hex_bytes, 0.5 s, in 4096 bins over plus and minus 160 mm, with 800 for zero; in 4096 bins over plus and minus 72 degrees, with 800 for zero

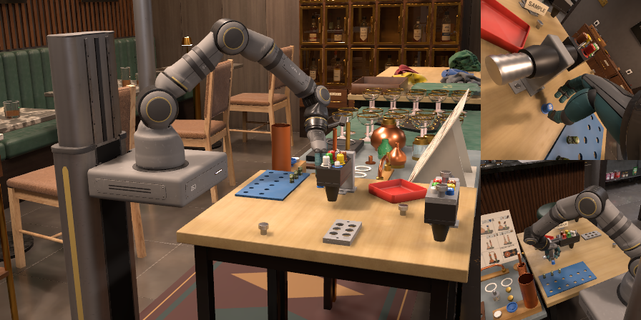R 206 452 1569, 0 100 0, -13 0 -99, 26, tips 12 20 104, 20 59 105, 5 59 106. Base. Camera 488, -1 25 97, 100 3 0

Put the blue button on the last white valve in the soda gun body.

8087FE8B7800800800AD0800800800800800800800800800800800800
